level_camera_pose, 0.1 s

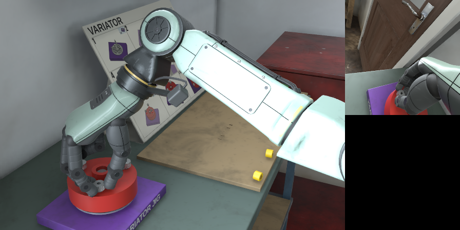R -120 386 553, 0 100 0, -97 0 -25, 10, tips 20 42 148, 31 71 149, 8 71 149, -14 50 72. Camera 1278, 0 43 90, 100 0 0
R470597388500600500403500475010t500500500i500500500m500500500r500500500

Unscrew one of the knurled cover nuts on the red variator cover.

R470597389500600500418500443000t501516495i498492497m500494497r500500498
